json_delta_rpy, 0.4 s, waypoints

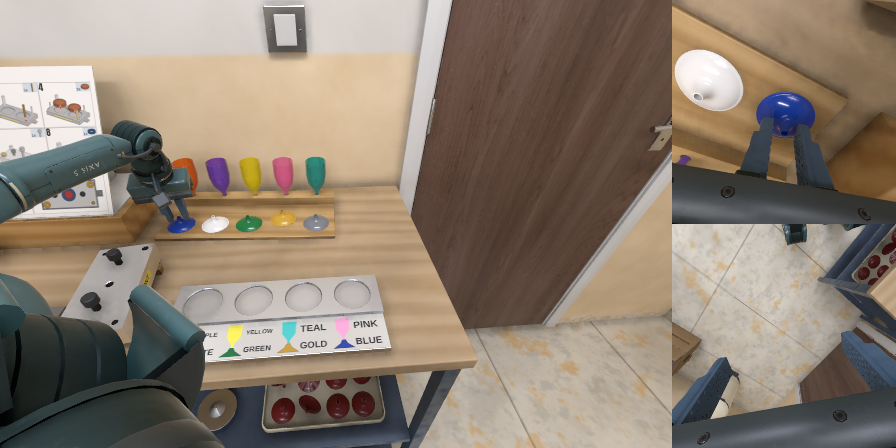R 378 -247 333, 0 0 -100, 0 100 0, 110. L 348 674 43, 15 20 -97, -78 63 1, 22. Base. Head 35 38. Camera 100 49 451, 65 45 -61, 57 -82 0

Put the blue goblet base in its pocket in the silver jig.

{"right": {"position": {"x": 0.0, "y": -0.2, "z": 0.2}}, "left": {"position": {"x": 0.0, "y": 0.0, "z": -2.0}, "rotation": {"roll": -0.4, "pitch": -0.3, "yaw": -0.5}}, "base": {"forward": 0.0, "left": -0.1, "turn_left": 0.0}, "head": {"pan": -0.8, "tilt": -0.1}}
